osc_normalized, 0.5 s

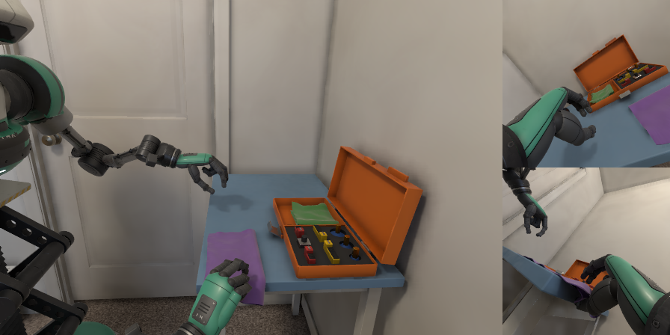R 622 -172 772, 61 72 -34, 22 26 94, 34, tips 15 19 125, 24 69 125, 6 67 126, -10 40 66, -21 39 59. L 582 121 865, 53 -7 -84, -85 -4 -53, 25, tips 15 -27 124, 24 -66 126, 7 -67 125, -10 -40 66, -21 -39 60. Base. Camera 581 -645 1175, 12 94 -31, 99 -12 3

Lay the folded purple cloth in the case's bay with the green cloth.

[0.000, 0.000, 0.000, 0.000, 0.000, 0.000, 0.68, -0.003, 0.052, 0.001, 0.000, -0.048, 0.000, 0.000, -0.058, 0.001, 0.000, 0.000, 0.000, 0.000, 0.000, 0.000, 0.000, 0.000, 0.000, 0.000, 0.000, 0.000, 0.48, 0.000, 0.000, 0.000, 0.000, 0.000, 0.000, 0.000, 0.000, 0.000, 0.000, 0.000, 0.000, 0.000, 0.000, 0.000, 0.000, 0.000, 0.000]
